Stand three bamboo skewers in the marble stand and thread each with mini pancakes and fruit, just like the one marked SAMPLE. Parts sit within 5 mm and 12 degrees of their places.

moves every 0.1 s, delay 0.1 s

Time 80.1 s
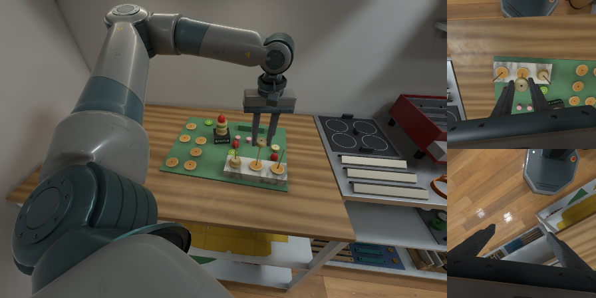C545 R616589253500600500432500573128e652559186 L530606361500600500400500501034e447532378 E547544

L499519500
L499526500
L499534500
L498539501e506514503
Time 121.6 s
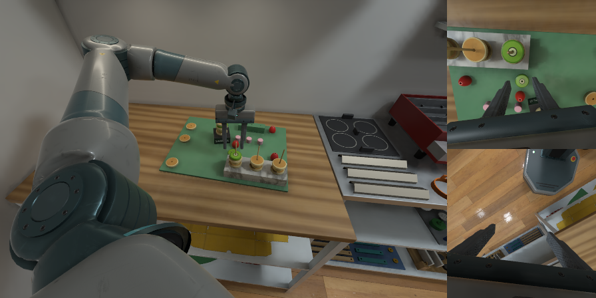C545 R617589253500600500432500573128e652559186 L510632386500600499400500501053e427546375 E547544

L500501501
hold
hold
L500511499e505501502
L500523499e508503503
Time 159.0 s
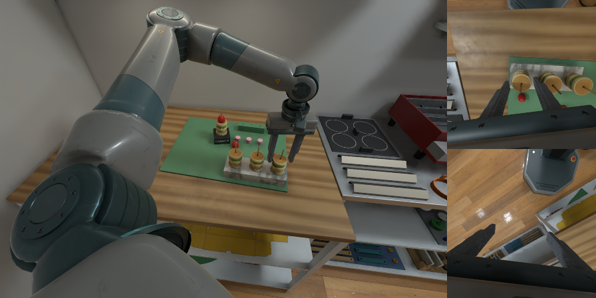C545 R616589253500600500432500573128e652559186 L548621360500600500400500500059e468533379 E547544

L506495551500484500484
L507507561501480500500e504507501
L507514564501479500500e509509501
L508517565501478500500
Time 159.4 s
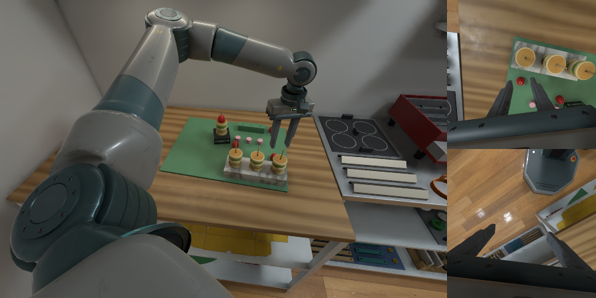C545 R616589253500600500432500573128e652559186 L550620377500600499402499482043e467534379 E547544

L508517565501478499500
L508518565501478499500
L508519565501478500500
L508519565502478500500
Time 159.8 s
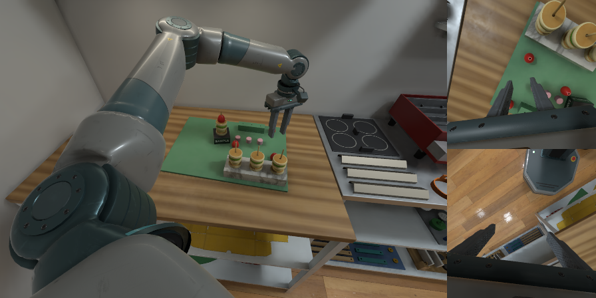C545 R616589253500600500432500573128e652559186 L553626398500600499410499457043e471538380 E547544

L508519562502479500500
L507516553502479499500
L505512542502480499500
L503506525502485499500
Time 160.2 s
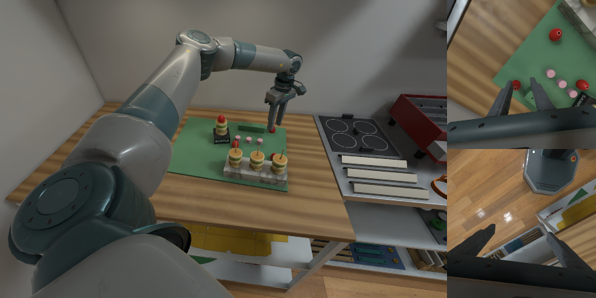C545 R616589253500600500432500573128e651559186 L555632418500600499423499436043e481545379 E547544

hold
L500500503501497500500
hold
hold
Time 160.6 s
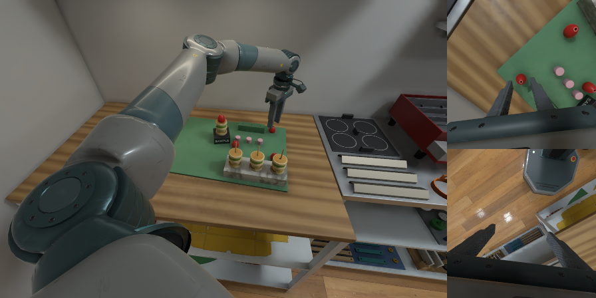C545 R616589253500600500432500573128e652559186 L556633423500600500430500429043e485547379 E547544

hold
L500512500
L500523499
L500528499
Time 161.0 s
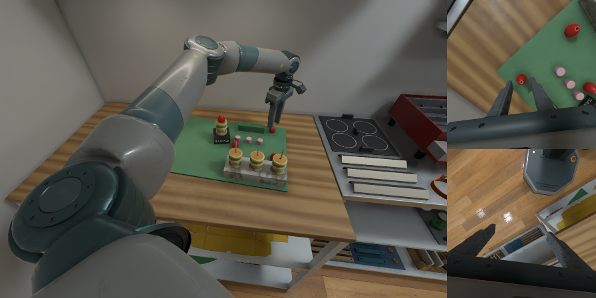C545 R616589253500600500432500573128e652559186 L556635423500600500430500429043e485548379 E547544

L499524499
L500514499
hold
hold
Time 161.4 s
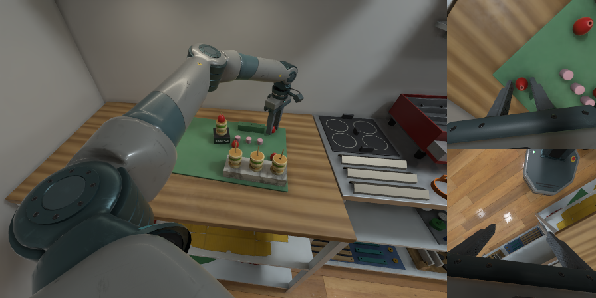C545 R616589253500600500432500573128e651559186 L556643423500600500430500429043e487553378 E547544

L499499499500500500486
hold
hold
hold
hold
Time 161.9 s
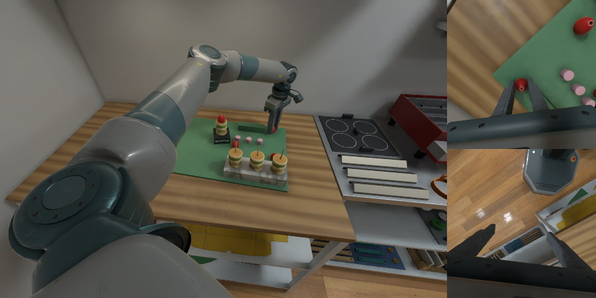C545 R616589253500600500432500573128e651559186 L556643423500600500430500429031e487553378 E547544

hold
L497485496501502500500e498489500
L494471492501504500500
L484460480500509500500
L473460467500514500500
L464463456500517500500
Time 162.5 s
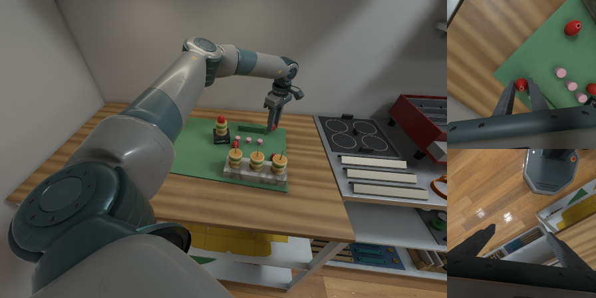C545 R616590253500600500432500573128e651559185 L554637421500600500427500432031e482548379 E547544

L460466450499518500500
L458469448499518500500e445480499
L458470447499519500500
L458470447499519501500
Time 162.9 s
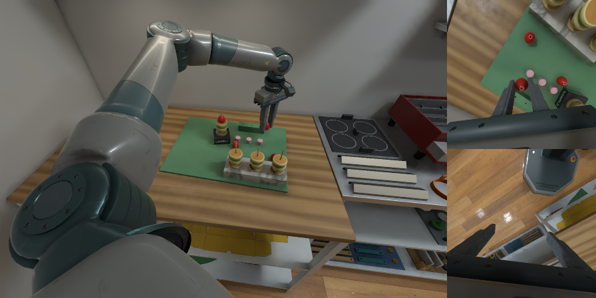C545 R616590253500600500432500573128e652559186 L543625406500600501414501448031e463539380 E547544

L458470446499519501500
L457470446499519501500
L457471446499519501500e455495491
L457471447499519501500e458494489
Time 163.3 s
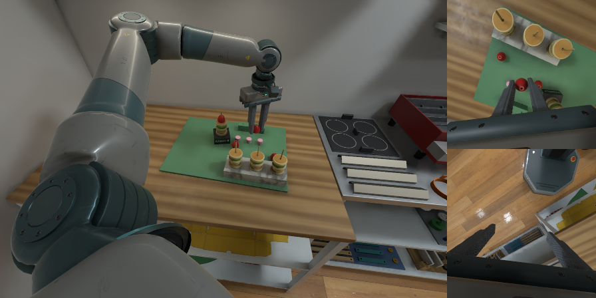C545 R616589253500600500432500573128e652559186 L529615389501600501405501468031e444535378 E547544

L459473448499519501500e461496489
L464480454499519501500e468499490
L471487463498518501500
L482494476498513501500
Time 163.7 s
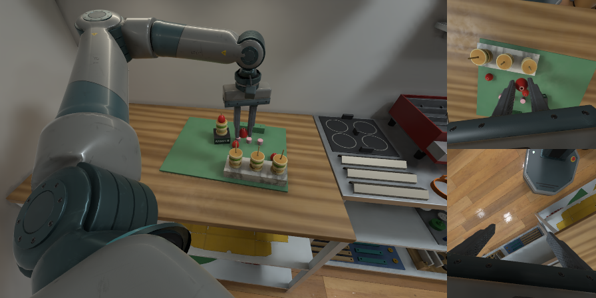C545 R617589253500600500432500573128e652559186 L515606372501600502401501490031e430534374 E547544

hold
L497499495
hold
hold
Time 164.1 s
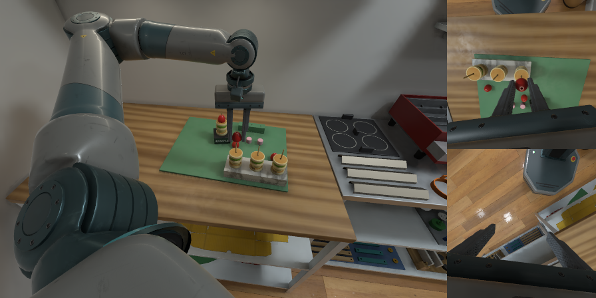C545 R617589253500600500432500573128e652559186 L511605366500600500400500501031e426535373 E547544

hold
L499503499
L499508499
L499512499
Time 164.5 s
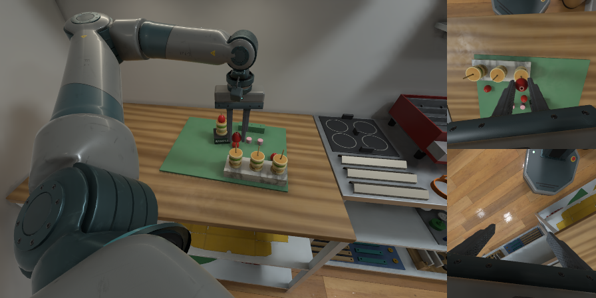C545 R617589253500600500432500573128e652559186 L511606366500600500400500501031e426535373 E547544

L499515499
L499522499
L500529499
L501528499
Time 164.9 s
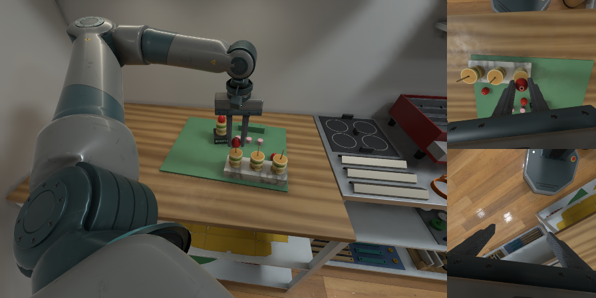C545 R617589253500600500432500573128e652559186 L511612366500600500400500501031e426537373 E547544

L500522498500500500512
L500512498
hold
hold
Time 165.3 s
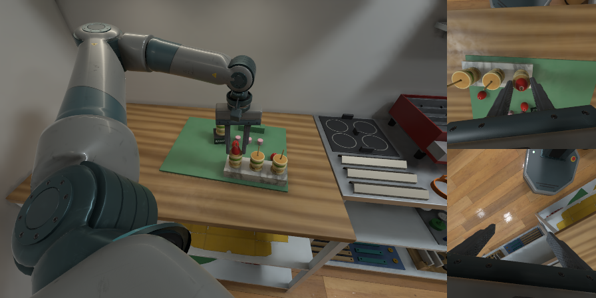C545 R617589253500600500432500573128e652559186 L511619366500600499400500501043e427540374 E547544

hold
hold
L500486502501499500500
L500475507501498500500e500491499
L501478523500496500500e500491499
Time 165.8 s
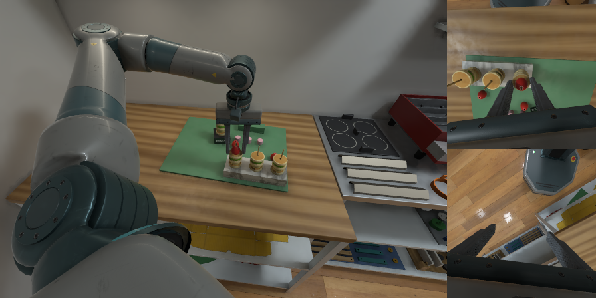C545 R617589253500600500432500573128e652559186 L511617366500600500400500501043e427540374 E547544

L502492538500494500500
L503514549500493500500
L503531552500492500500
L503541552501492500500
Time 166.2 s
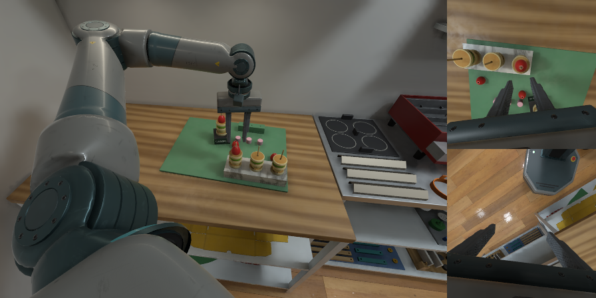C545 R617590253500600500432500573128e652559186 L512616379500600499400500494043e427539374 E547544

L502544550501492500500
L502538543501492500500e515510506
L501530533501493500500e514507505
L501518520502495499500
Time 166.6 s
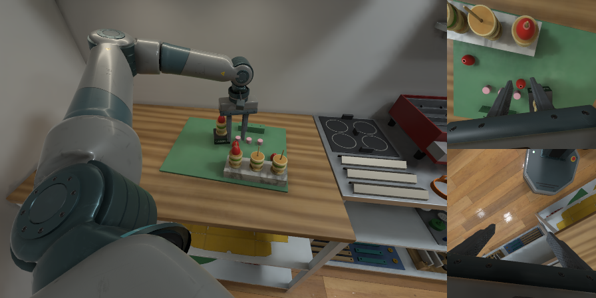C545 R617590253500600500432500573128e652559186 L513630395499600499401499484043e431543376 E547544

hold
hold
hold
L499499499500500500500
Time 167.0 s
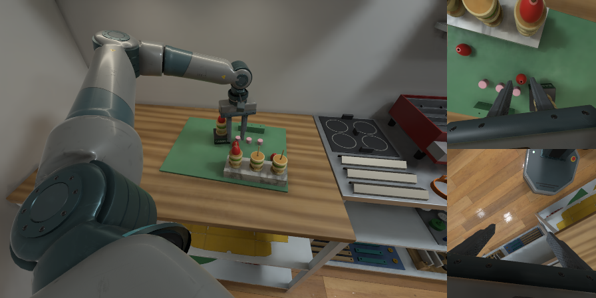C545 R616589253500600500432500573128e652559186 L513634399500600500402500481043e433544377 E547544

hold
hold
L500499499
L500505499
L501517499
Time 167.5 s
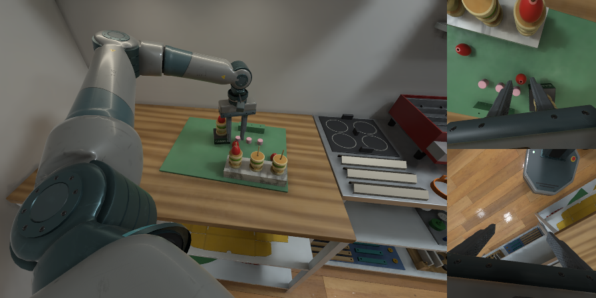C545 R617589253500600500432500573128e652559186 L513634399500600500402500481043e433544377 E547544

L501526499
L500526499
L500519499
hold
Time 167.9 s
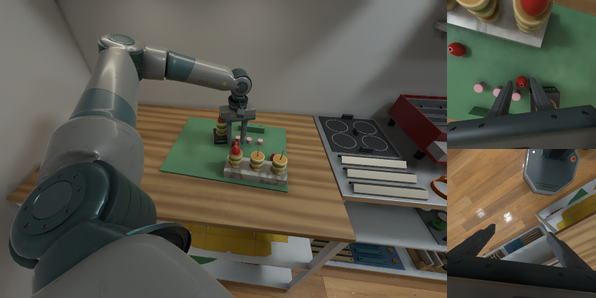C545 R617589253500600500432500573128e652559186 L513641399500600500402500481043e435547377 E547544

hold
hold
L500499499500500500486
hold
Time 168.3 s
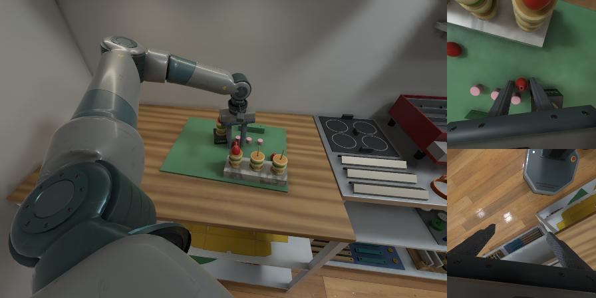C545 R616589253500600500432500573128e652559186 L513643399500600500402500481043e435548377 E547544

hold
hold
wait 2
L501486495
L503473490500501500500
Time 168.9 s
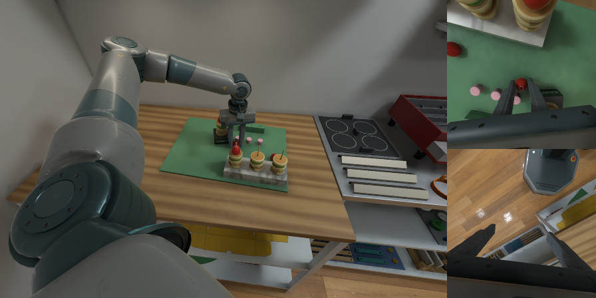C545 R617589253500600500432500573128e652559186 L513644399500600500402500481031e435548377 E547544

L508460479500503500500e501485499
L512455468500505500500e504481499
L517453460500506500500e506478499
L518453456500506500500
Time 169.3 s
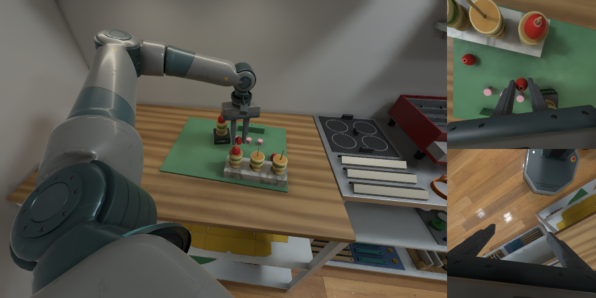C545 R617589253500600500432500573128e652559186 L516631392500600500401500485031e434544377 E547544

L519453455500506501500
L518453454500507501500
L519454453500507500500
L519457453499507500500
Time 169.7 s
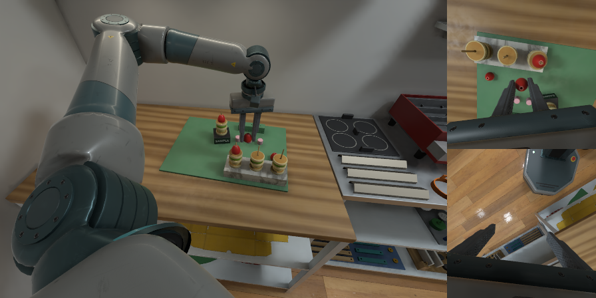C545 R617589253500600500432500573128e652559186 L523615377500600501400500492031e437536377 E547544

L517468457499506500500e523479500
L514480464499506501500e522483501
L509491477
hold
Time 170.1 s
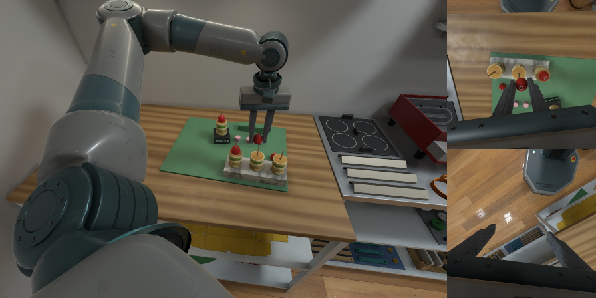C545 R616589253500600500432500573128e652559186 L528605364500600501400500500031e444530377 E547544

hold
hold
hold
hold
L500503499
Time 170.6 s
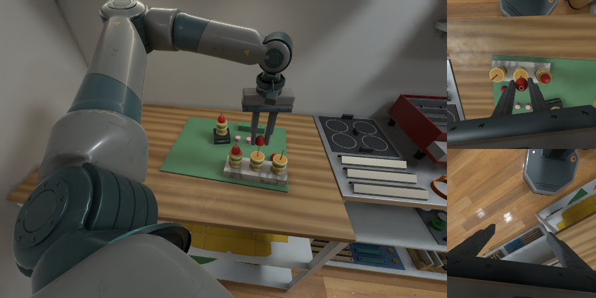C545 R616589253500600500432500573128e652559186 L529605362499600500400499501031e446529377 E547544

L500508499
L500512499
L500515499
L500522499
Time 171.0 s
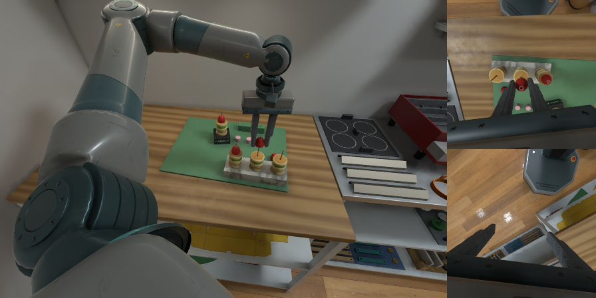C545 R616589253500600500432500573128e652559186 L529607362499600500400499500031e446530377 E547544

L500529499
L500528499500501499500
L500522499500501499512e504508502
L500512499
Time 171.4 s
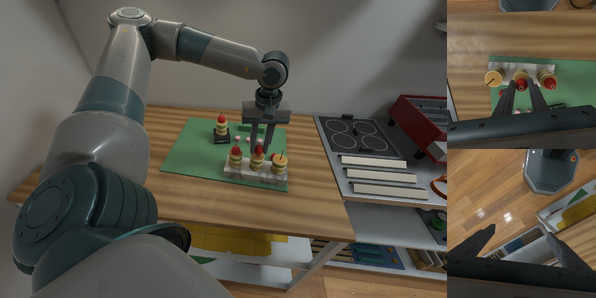C545 R616589253500600500432500573128e652559186 L529616362499600500400499501031e447534378 E547544

L499505499
hold
hold
hold
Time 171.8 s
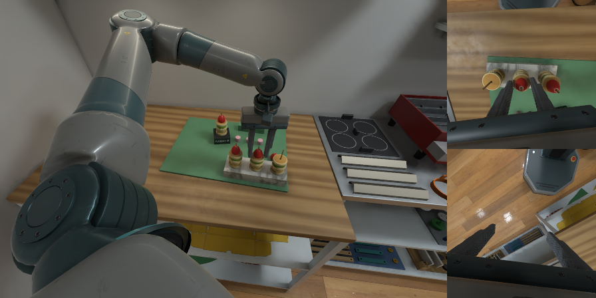C545 R616589253500600500432500573128e652559186 L529619362500600500400500501043e447534378 E547544

L500487500
L500474500
L502458501
L505452504
L518461514e515482498
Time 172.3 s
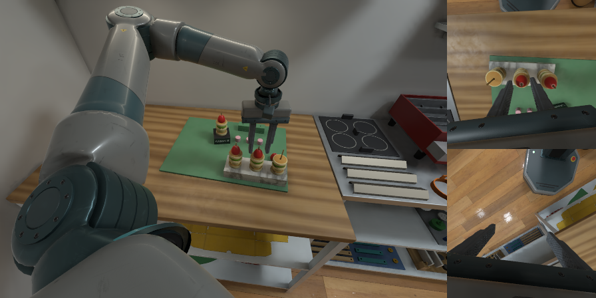C545 R616589253500600500432500573128e652559186 L529613362500600500400500501043e446532378 E547544

L530478525e530487500
L536504530e537497503
L535525529
L528541524
